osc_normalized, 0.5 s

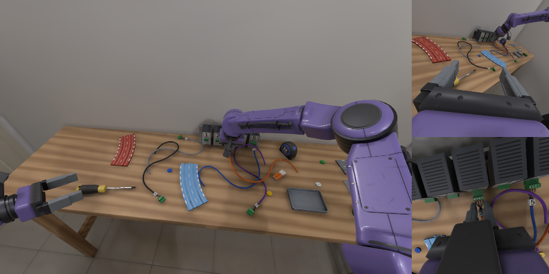R 645 -274 852, 35 -14 -93, -37 -93 0, 17. L 529 280 941, 38 -90 -22, -89 -42 19, 94. Base. Camera 131 -22 1415, 72 -20 -67, -27 -96 0

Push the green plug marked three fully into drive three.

[0.076, -0.035, -0.001, -0.007, -0.025, 0.000, 0.73, 0.000, 0.000, 0.000, 0.000, 0.000, 0.000, -1.00, 0.000, 0.000, 0.000]
